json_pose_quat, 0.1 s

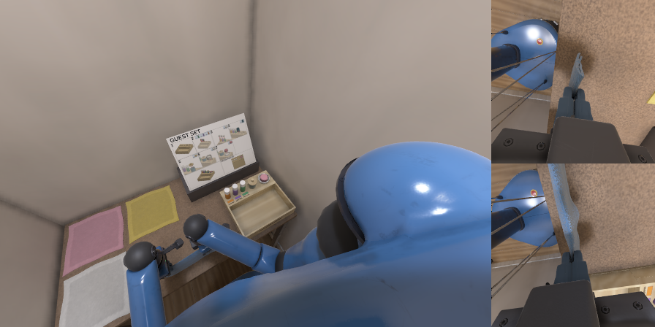R 331 9 150, 0 0 -100, 100 1 0, 4. L 330 173 149, 0 0 -100, 100 0 0, 6. Base. Camera 97 -37 911, 55 -31 -78, -49 -87 0
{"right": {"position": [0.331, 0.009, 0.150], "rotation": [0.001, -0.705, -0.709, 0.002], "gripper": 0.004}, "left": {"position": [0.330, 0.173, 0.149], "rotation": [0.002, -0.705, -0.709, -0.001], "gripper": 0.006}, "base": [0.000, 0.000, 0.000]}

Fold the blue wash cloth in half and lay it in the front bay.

{"right": {"gripper": 0.002}, "left": {"gripper": 0.007}, "base": [-0.023, -0.036, 0.001]}
